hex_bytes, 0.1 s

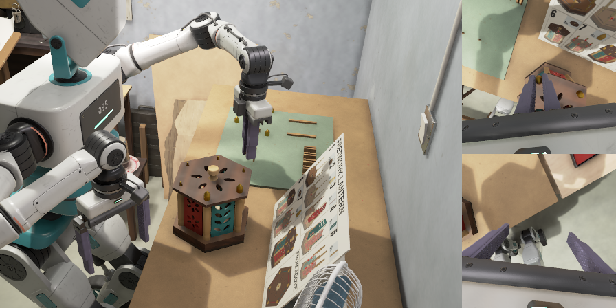R -211 800 795, 0 100 0, -71 0 -70, 128. L 77 749 1111, 0 100 1, 37 1 -93, 15. Base. Camera 948, 2 56 83, 100 -4 0

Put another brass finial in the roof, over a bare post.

8008008008008008000007A484D81C7FD7FA7EFFFF800800800
